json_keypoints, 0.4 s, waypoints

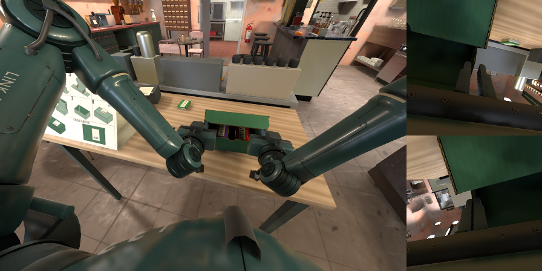R 495 -118 100, 98 -2 -21, 3 100 4, 2. L 479 91 109, 96 -1 -27, 1 100 0, 14. Base. Head 11 43. Camera 110 16 410, 72 15 -68, 20 -98 0
{"right": {"points": [378.0, -115.7, 125.8, 494.8, -129.0, 99.6, 495.5, -107.4, 100.5]}, "left": {"points": [363.5, 92.4, 142.2, 479.0, 108.2, 109.4, 478.8, 74.6, 109.4]}, "base": [0.0, 0.0, 0.000], "head": [0.200, 0.750]}

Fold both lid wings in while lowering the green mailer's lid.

{"right": {"points": [379.0, -115.1, 126.1, 495.5, -128.0, 98.6, 496.2, -108.0, 99.5]}, "left": {"points": [369.5, 130.3, 185.9, 475.0, 144.5, 128.0, 472.0, 111.3, 124.0]}, "base": [0.0, 0.1, 0.000]}
